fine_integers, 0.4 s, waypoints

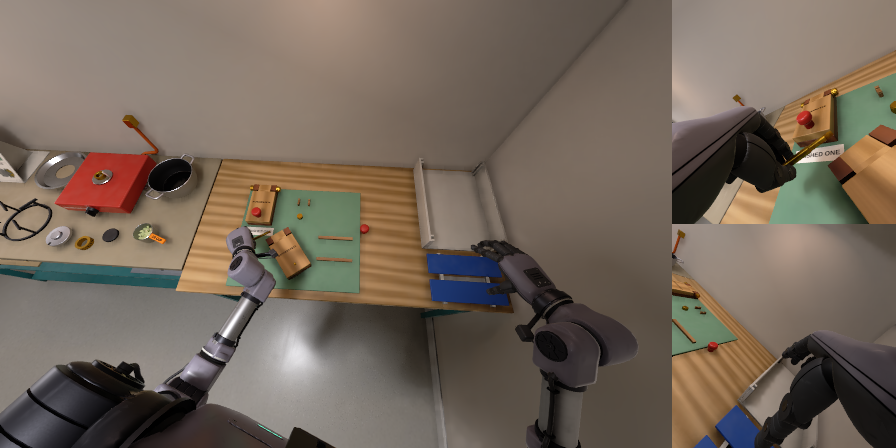R 500 -276 1148, 28 19 -94, 77 54 34, 96, tips 15 -12 123, 26 105 124, 5 106 125, -16 106 122, -40 102 103. L 377 425 962, 19 24 -95, -60 -74 -31, 5, tips 15 -35 124, 21 -54 126, 5 -55 125, -12 -43 56, -28 -40 51. Base. Camera 217 24 1720, 40 17 -90, 38 -92 0
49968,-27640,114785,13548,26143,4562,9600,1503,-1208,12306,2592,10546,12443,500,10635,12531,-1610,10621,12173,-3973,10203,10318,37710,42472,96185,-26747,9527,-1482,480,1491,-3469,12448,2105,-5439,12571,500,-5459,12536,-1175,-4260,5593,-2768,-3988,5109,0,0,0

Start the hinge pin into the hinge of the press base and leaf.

49986,-27630,114791,13546,26133,4561,9600,1499,-1201,12307,2592,10539,12445,500,10631,12533,-1610,10615,12175,-3972,10200,10320,33309,43761,90710,-27145,8311,-1172,0,1612,-4743,12057,2007,-4669,12291,500,-4823,12259,-1164,-4264,5586,-2727,-3915,5156,-4,9,0
